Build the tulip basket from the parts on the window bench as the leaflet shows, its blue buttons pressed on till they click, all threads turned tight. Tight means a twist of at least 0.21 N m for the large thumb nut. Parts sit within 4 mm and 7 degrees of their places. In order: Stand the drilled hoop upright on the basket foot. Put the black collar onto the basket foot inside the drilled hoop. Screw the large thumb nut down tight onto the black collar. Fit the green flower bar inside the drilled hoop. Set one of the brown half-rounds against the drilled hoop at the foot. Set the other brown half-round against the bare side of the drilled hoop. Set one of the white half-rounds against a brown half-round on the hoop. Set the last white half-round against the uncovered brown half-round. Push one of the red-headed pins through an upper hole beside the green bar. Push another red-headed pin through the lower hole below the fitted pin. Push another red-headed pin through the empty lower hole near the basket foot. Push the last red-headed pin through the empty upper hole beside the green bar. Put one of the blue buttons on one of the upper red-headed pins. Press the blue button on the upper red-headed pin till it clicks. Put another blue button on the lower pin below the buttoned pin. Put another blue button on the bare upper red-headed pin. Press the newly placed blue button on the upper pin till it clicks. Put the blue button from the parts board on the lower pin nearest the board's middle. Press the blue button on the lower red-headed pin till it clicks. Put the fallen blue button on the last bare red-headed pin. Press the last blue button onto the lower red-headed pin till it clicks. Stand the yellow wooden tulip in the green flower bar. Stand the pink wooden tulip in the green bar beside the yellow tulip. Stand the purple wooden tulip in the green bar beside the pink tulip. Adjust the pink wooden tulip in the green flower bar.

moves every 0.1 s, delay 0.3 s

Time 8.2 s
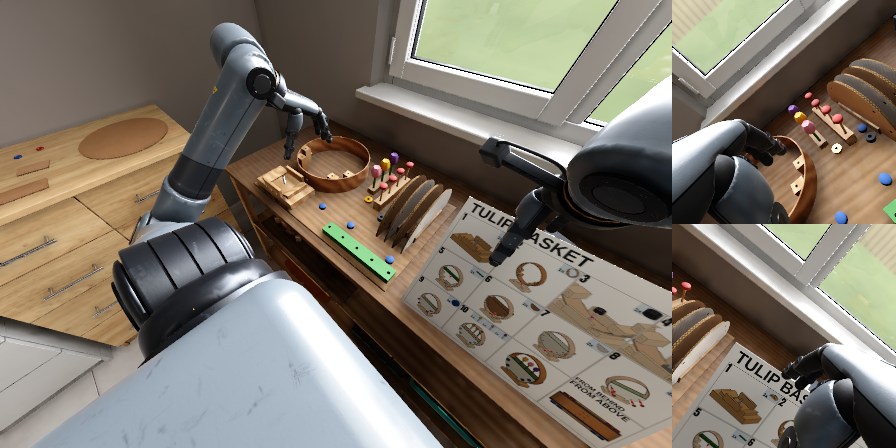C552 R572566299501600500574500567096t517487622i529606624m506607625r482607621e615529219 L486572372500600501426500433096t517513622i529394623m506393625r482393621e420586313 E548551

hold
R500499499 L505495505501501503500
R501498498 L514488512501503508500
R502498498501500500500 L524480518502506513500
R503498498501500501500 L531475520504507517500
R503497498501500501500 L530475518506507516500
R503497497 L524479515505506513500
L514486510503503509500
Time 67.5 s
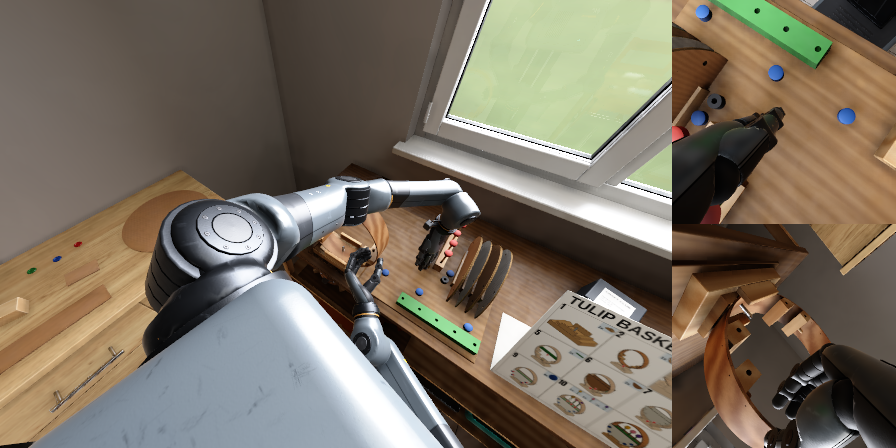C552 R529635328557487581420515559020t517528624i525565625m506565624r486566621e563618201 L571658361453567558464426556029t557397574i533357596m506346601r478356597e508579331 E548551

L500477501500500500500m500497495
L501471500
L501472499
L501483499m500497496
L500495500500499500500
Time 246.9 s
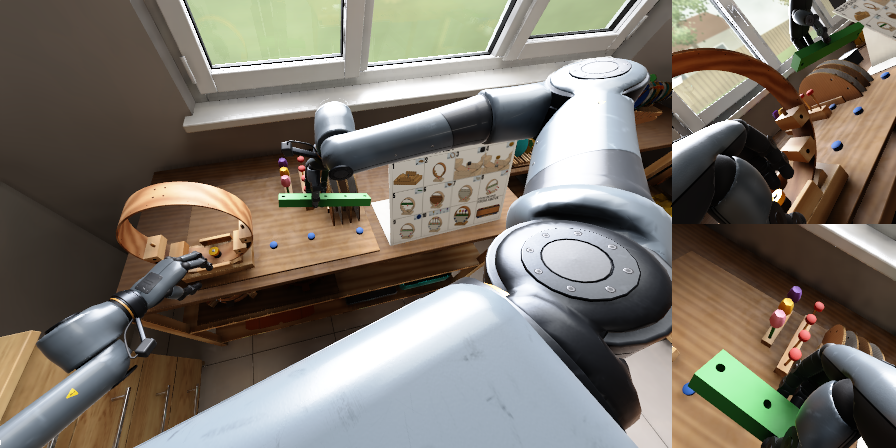C556 R489611349491592461478536591034t517521623i526572624m506572624r485572621e586537326 L418631302515591538468541415034t517478623i526428624m506428624r487460567e386563183 E475556

R500479500e500479500 L500480500e500480501
R500480500e500480500 L500480500e500481501
R500481500e500481500 L500481500e500482500
R500483500e500483500 L500483500e500483500
R500483500e500483500 L500483500e500483500
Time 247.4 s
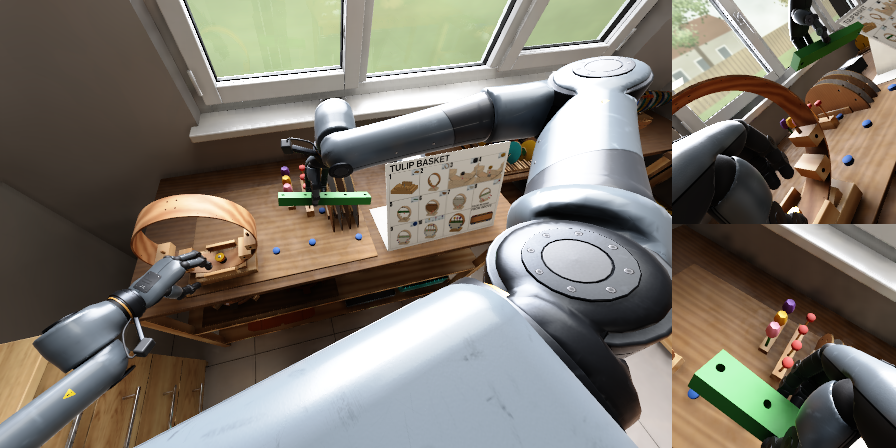C556 R489610349491592461478536591034t517521623i526572624m506572624r485572621e586536325 L418629302515591538468541415034t517478623i526428624m506428624r487460567e386562184 E475556

R500482500e500483500 L500483500e500483500
R500482500e500483500 L500483500e501483500
R500481500e500481500 L500481500e501482500
R500481500e500480500 L500481499e500481500
R500483499e500482500 L500483499e500483500
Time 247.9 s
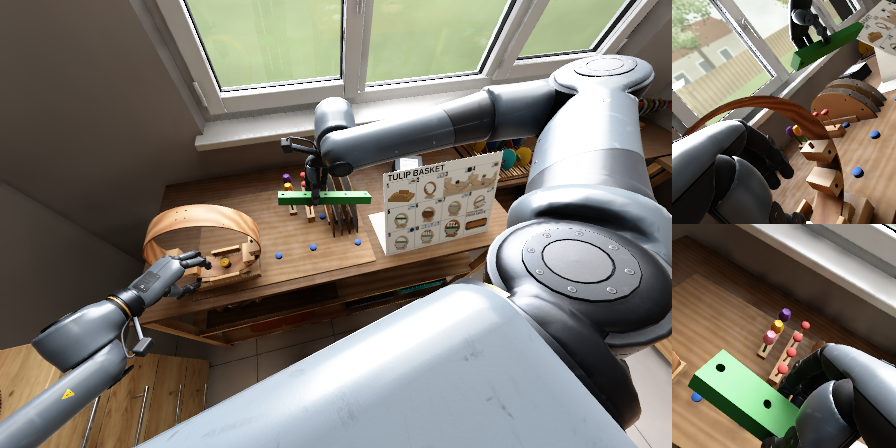C556 R489610349491592461478536591034t517521623i526572624m506572624r485572621e586537325 L418630302515591538468541415034t517478623i526428624m506428624r487460567e386562184 E475556

R500483500e500484500 L500484500e500484500
R500484500e500484500 L500484500e501485500
R500483500e500483500 L500483500e501484500
R500483500e500483500 L500483500e501483500
R500485500e499483501 L501486500e501485501
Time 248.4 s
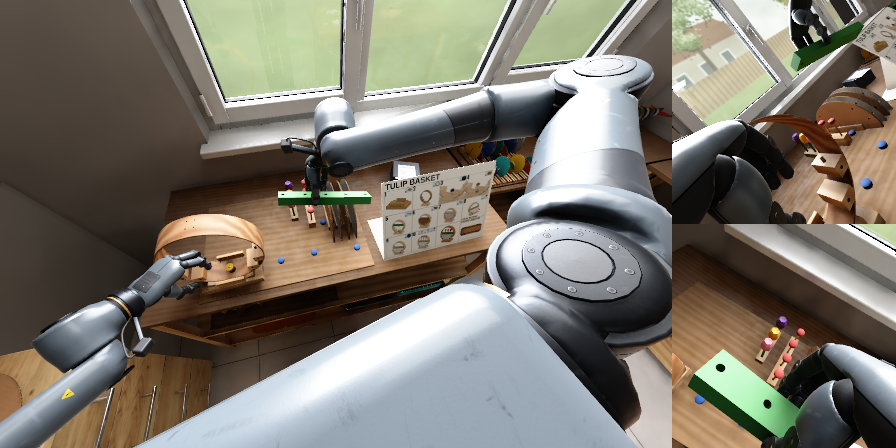C556 R489610349491592461478536591034t517521623i526572624m506572624r485572621e586536326 L418630302515591538468541415034t517478623i526428624m506428624r487460567e386562184 E475556

R500492500e499488501 L501492499e501491501
Rm500494498
L499500500
hold
hold
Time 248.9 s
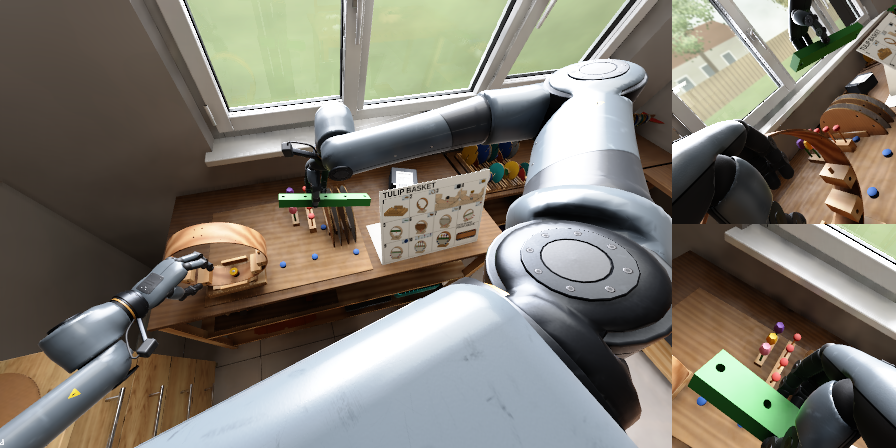C556 R489612349491592461478536591034t517521623i526572624m506572624r485572621e586537326 L418632302515591538468541415034t517478623i526428624m506428624r487460567e386564184 E475556

hold
B500500504
B500500514
R500499499 B500500530
R499499499 L499500499 B500500547
R497499499 B500500559
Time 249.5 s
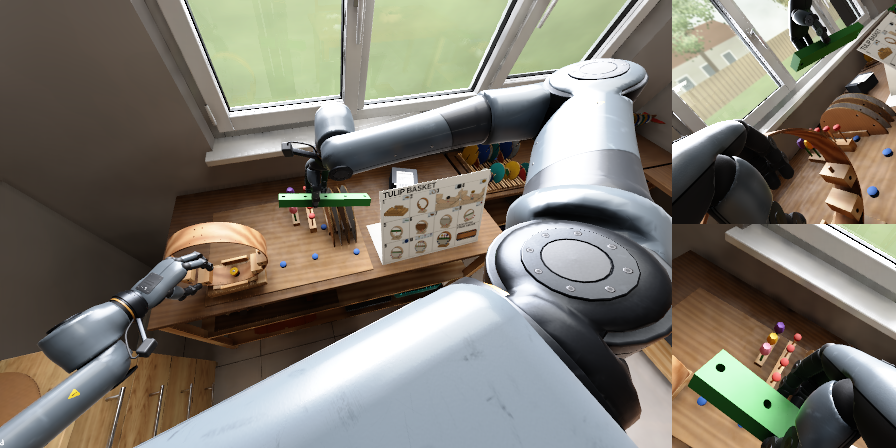C556 R489612349491592461478536591034t517521623i526572624m506572624r485572621e586537326 L418631302515591538468541415034t517478623i526428624m506428624r487460567e386564184 E475556

L498500498 B500500566
B500500569
B500500569
B500500564
B500500555
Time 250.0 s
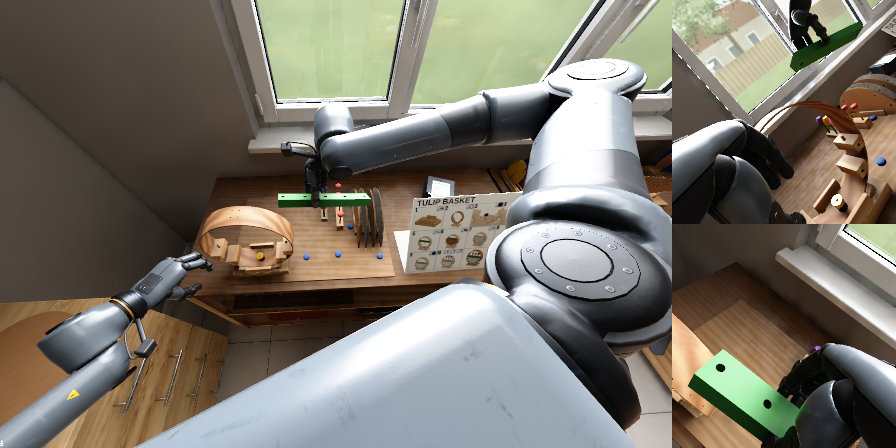C556 R489612349491592461478536591034t517521623i526572624m506572624r485572621e586537326 L418632302515591538468541415034t517478623i526428624m506428624r487460567e387563184 E475556

B500500543
B500500528
R502499500 L501499501 B500500512
L502499502
R503500501 L502499501500500500500
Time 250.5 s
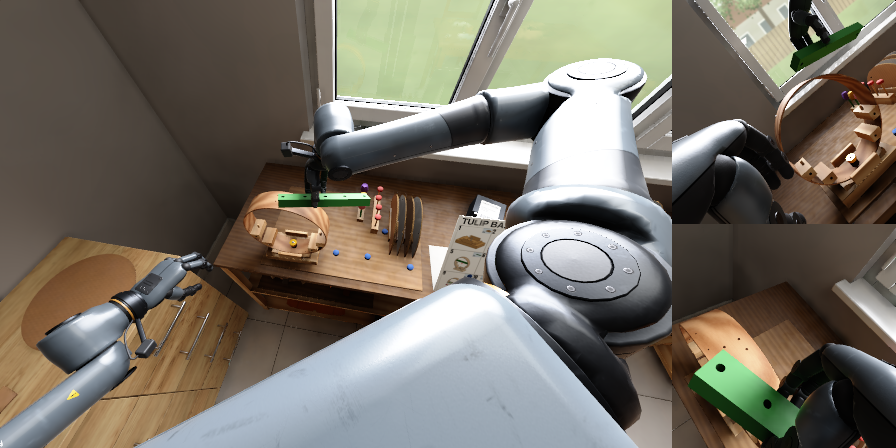C556 R489612349491592461478536591034t517521623i526572624m506572624r485572621e586537326 L418632302515591538468541415034t517478623i526428624m506428624r487460567e387563184 E475556

L501500500
hold
hold
hold
hold
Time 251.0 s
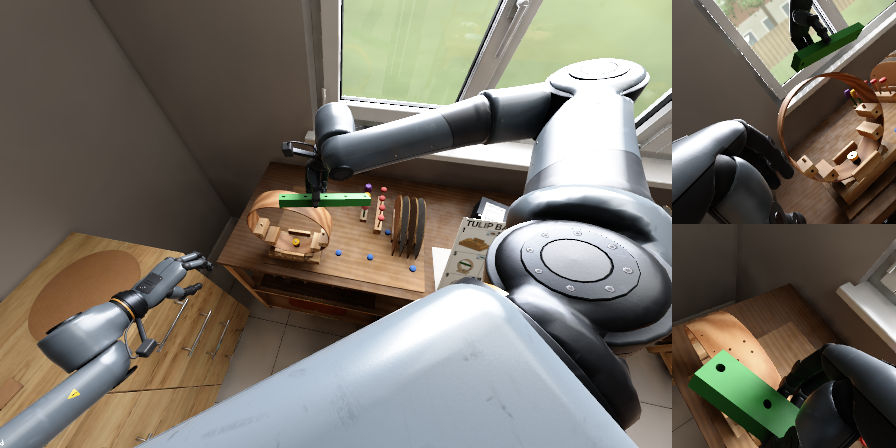C556 R489612349491592461478536591034t517521623i526572624m506572624r485572621e586537326 L418631302515591538468541415034t517478623i526428624m506428624r487460567e386564184 E475556

hold
R492496489503503498500
R482493477506506496500
R471496468508509495500
R463502464509512494500
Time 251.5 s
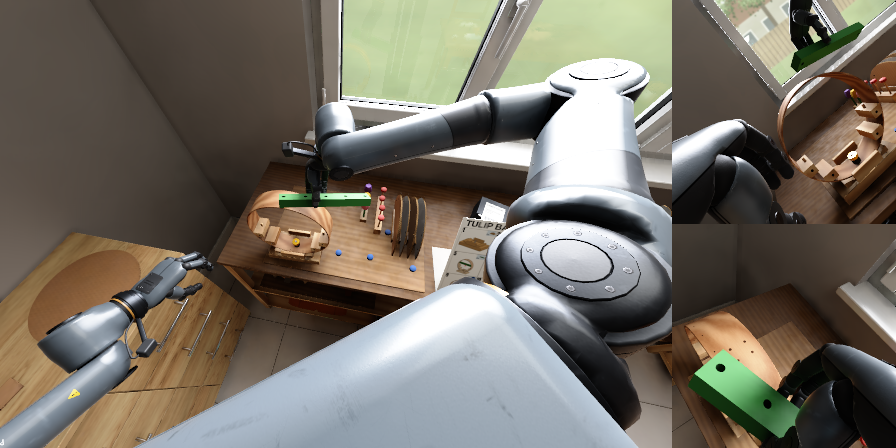C556 R488611347491592463480535591034t517521623i526572624m506572624r485572621e585537326 L418631302515591538468541415034t517478623i526428624m506428624r487460567e386564183 E475556

R461514464510513495500e442519520 Le500500500
R462525468510512497500e438525514
R467537477510511499500e443528507
R473546486511509500500
R478549498513507499500
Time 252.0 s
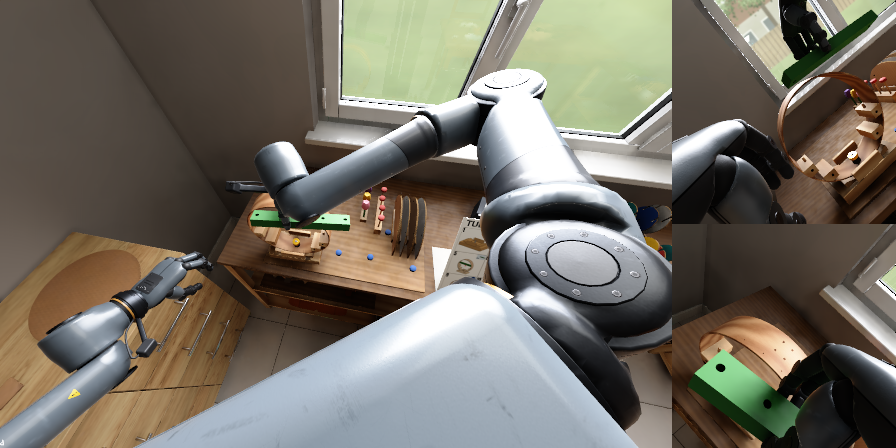C556 R470616330493598481502519598034t517521623i526572624m506572624r485572621e560547336 L418632302515591538468541415034t517478623i526428624m506428624r487460567e387564184 E475556

R482550507513505498500
R485549515512504496500e465525489
R486544520511503495500e467521487
R490533522509502495500e475517488
R495523520506501496500e483512491
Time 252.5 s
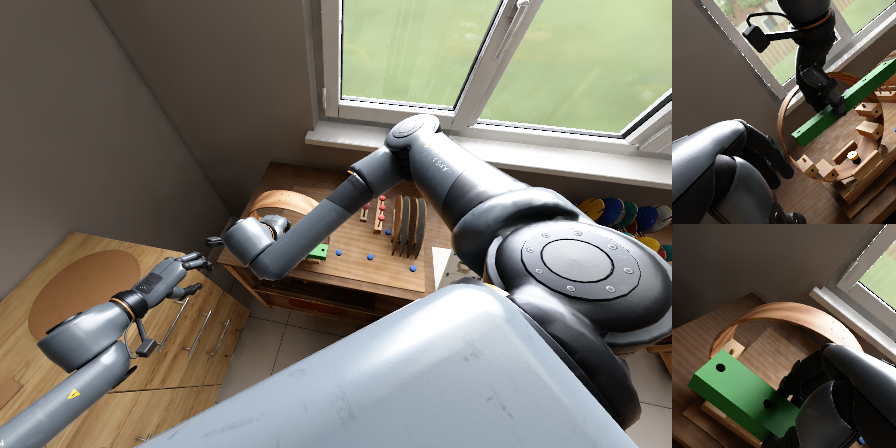C556 R457642331496600504515497599034t517521623i526572624m506572624r485572621e535563332 L418631302515591539468541415034t517478623i526428624m506428624r487460567e386564184 E475556

R498512513e492504496
hold
R502499501500500500500
hold
hold
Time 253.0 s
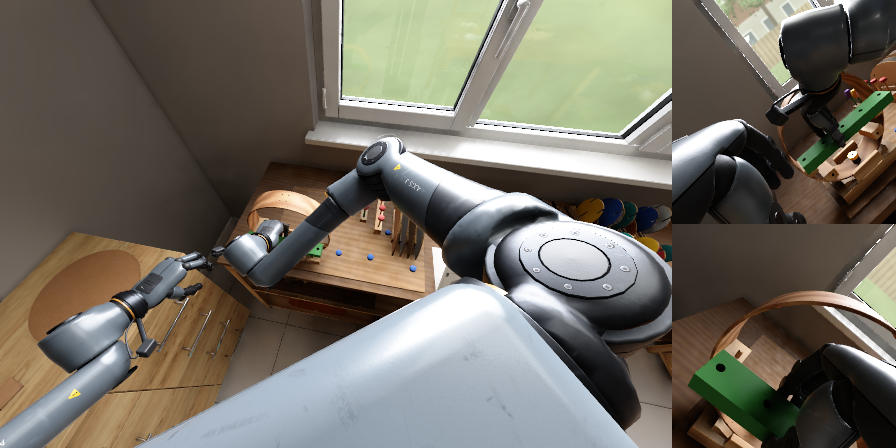C556 R454654339502599514516486598034t517521623i526572624m506572624r485572621e527568328 L418632302515591538468541415034t517478623i526428624m506428624r487460567e386564184 E475556

hold
R500500500
R500500502
R502500511
R504500521499499499500
R504500526
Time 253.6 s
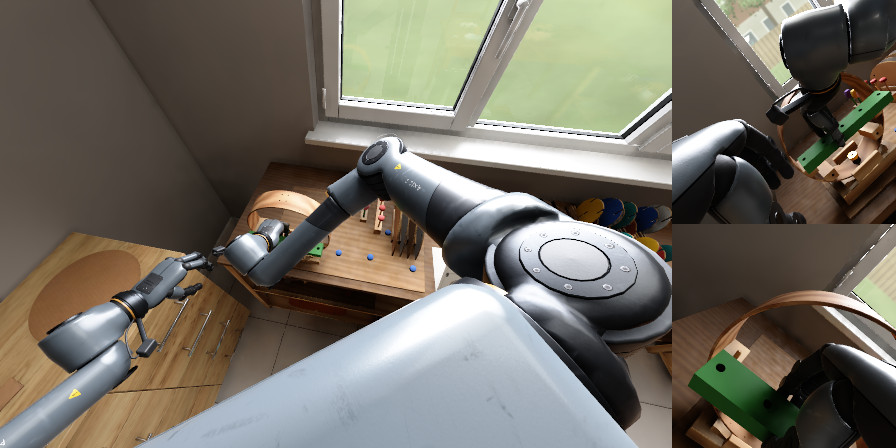C556 R454654339502599514516486598034t517521623i526572624m506572624r485572621e527568328 L418632302515591539468541415034t517478623i526428624m506428624r487460567e386564184 E475556

R504500527499499500500
R504500524499499500500
R503501519499499500500
R503501516499500501500e503494503
R502501513499500501500e502496502
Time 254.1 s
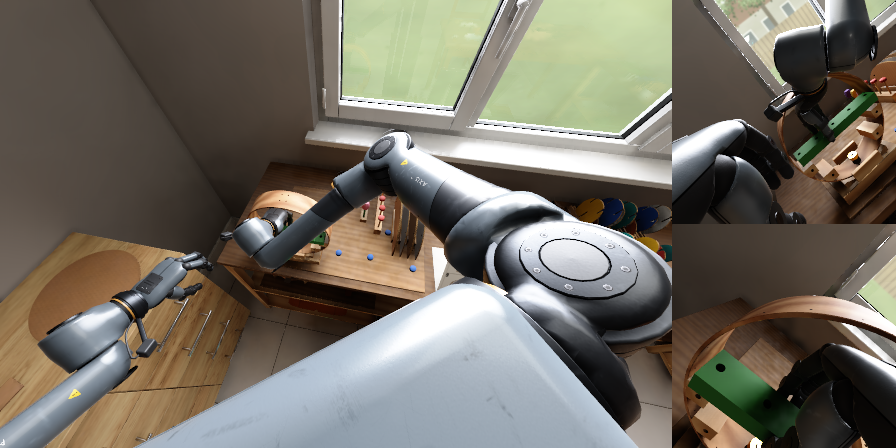C556 R456654352503599512514488598034t517521623i526572624m506572624r485572621e531566330 L418632302515591538468541415034t517478623i526428624m506428624r487460567e386564184 E475556

R501500508
hold
hold
hold
hold
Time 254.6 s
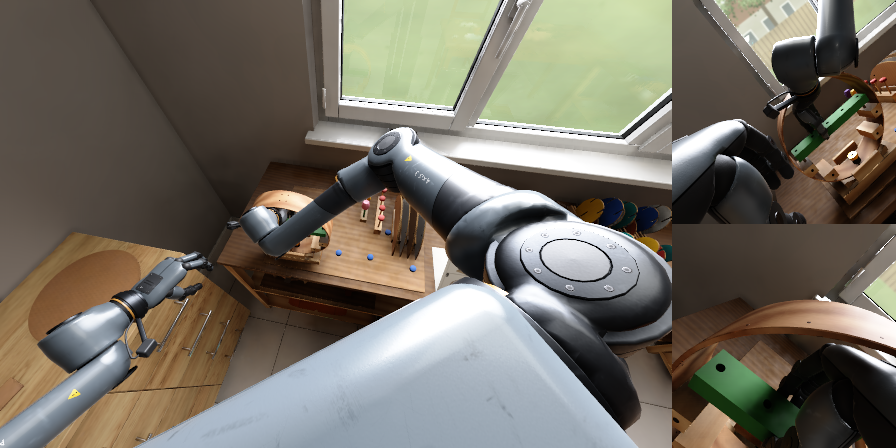C556 R457655358502599511514489598034t517521623i526572624m506572624r485572621e532565331 L418632302515591539468541415034t517478623i526428624m506428624r487460567e386564184 E475556

R500499500
hold
R501499501
hold
hold
R500499500
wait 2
R500502499499500499500
R500505499
R500507499499500500500
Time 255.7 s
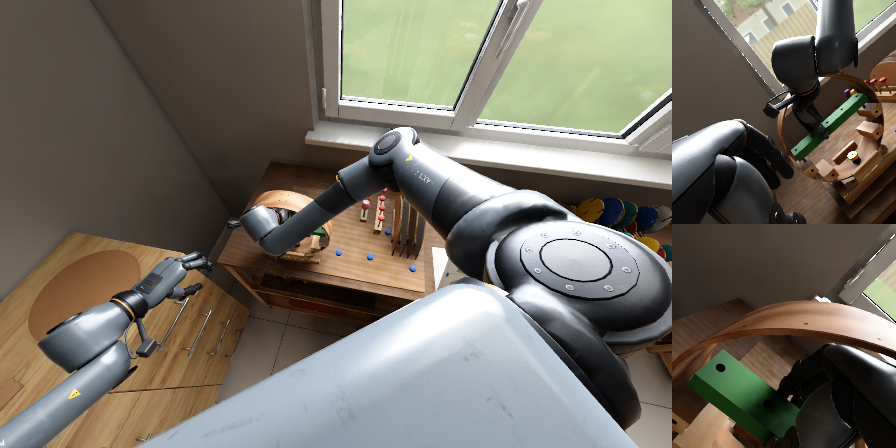C556 R457654358502599511514489598034t517521623i526572624m506572624r485572621e532565331 L418632302515591539468541415034t517478623i526428624m506428624r487460567e386564184 E475556

R500508500
R500508500499500501500t502526493i499485496m500495499r500497500
R501508500498500500500
hold
R500501500m500494499r500495499
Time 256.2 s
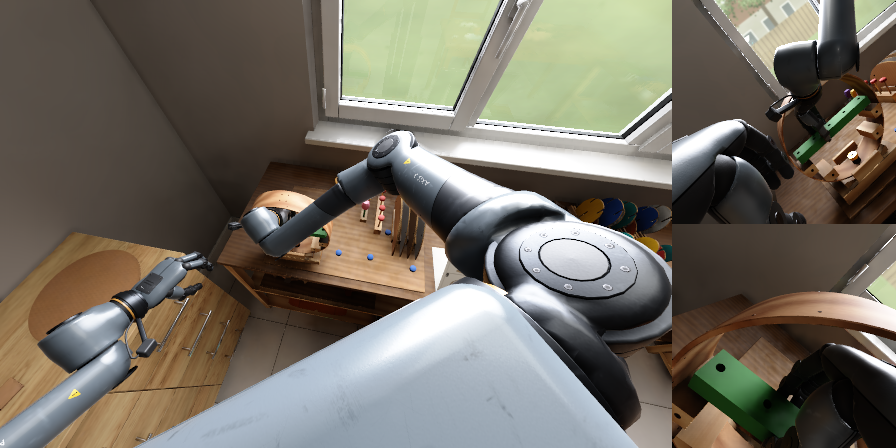C556 R457658358502600509514491599034t517521623i526572624m506572624r485572621e532567330 L418632302515591539468541415034t517478623i526428624m506428624r487460567e386564184 E475556

hold
hold
R500500500
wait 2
Rt501513497i500492498m500497499r500498500
Rt499500500i500499500m500499500r500500501
Rt500499500i500501500m500501500r500501500
Rt500499500i500502500m500502500r500502499
Rt500499500i500502500m500503500r500503499
Rt500498500i500503500m500503500r500503500
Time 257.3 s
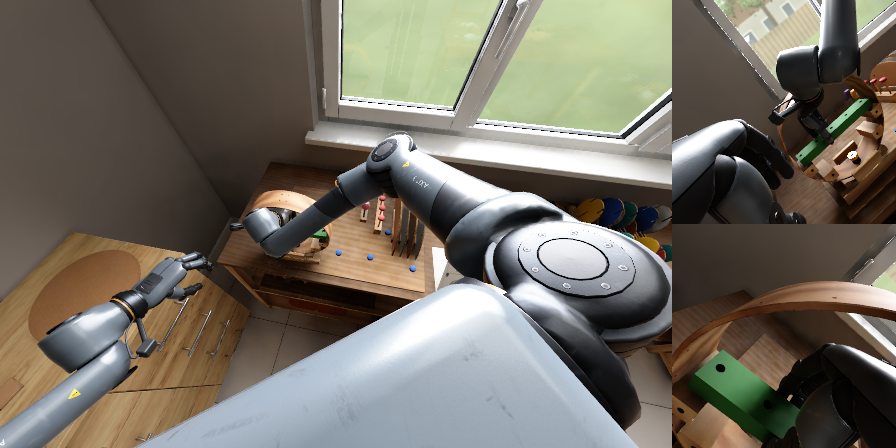C556 R457659358502600507514492599038t516519623i526573625m506573625r485573622e531568330 L418632302515591539468541415034t517478623i526428624m506428624r487460567e386564184 E475556

Rt500492500i501508500m500508500r499509500
Rt501491500i501509500m500509500r499509500
hold
Rt500497500
hold
hold
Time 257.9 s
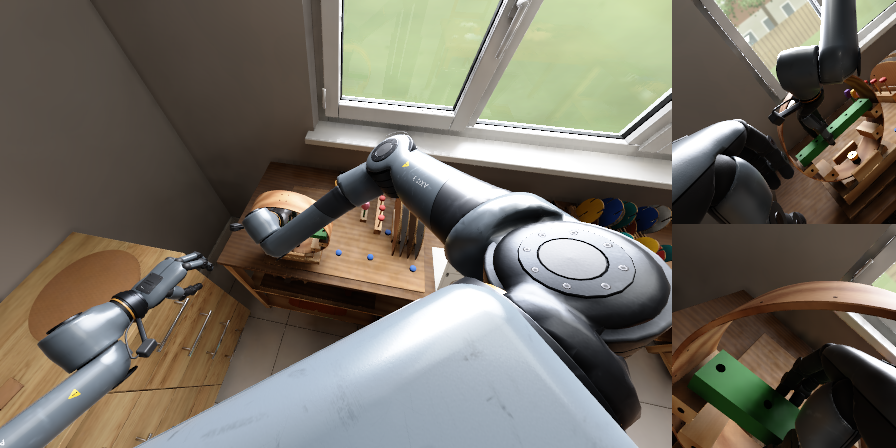C556 R457660358502600508514492599055t517511623i527582625m506583625r484583621e531568330 L418632302515591539468541415034t517478623i526428624m506428624r487460567e386564184 E475556

R500496500503500500500
R500490499509500499500
R500485494513500498500
R498484485513500497500e489496498
R496488476510500498500e486499496
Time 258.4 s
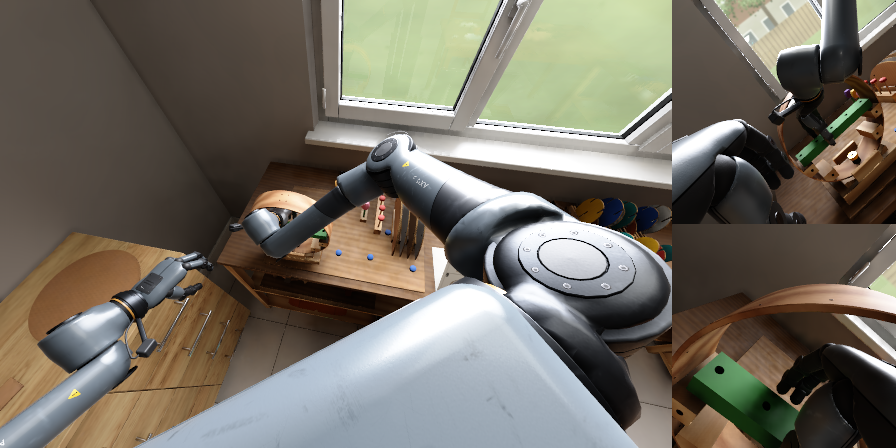C556 R457657358503599514514486598058t517509623i527584625m506584625r484584621e531568330 L418632302515591538468541415034t517478623i526428624m506428624r487460567e386564184 E475556

R495495469505500499500e488504495
R496500473
R498501487
hold
hold
